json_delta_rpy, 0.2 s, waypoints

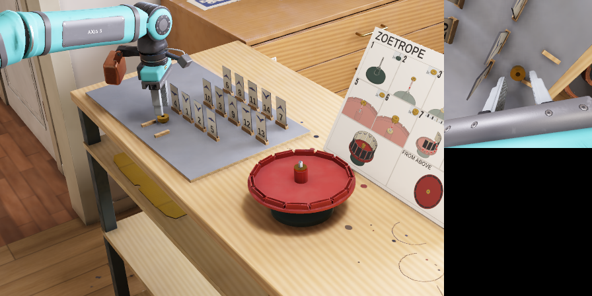R 616 276 54, 0 0 -100, -57 -82 0, 40. Camera 178 -1332 888, 30 81 -51, 92 -39 -8

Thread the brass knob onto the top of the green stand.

{"arm": {"position": {"x": 0.2, "y": -0.3, "z": -10.0}, "rotation": {"roll": 0.0, "pitch": 0.4, "yaw": 0.0}}}
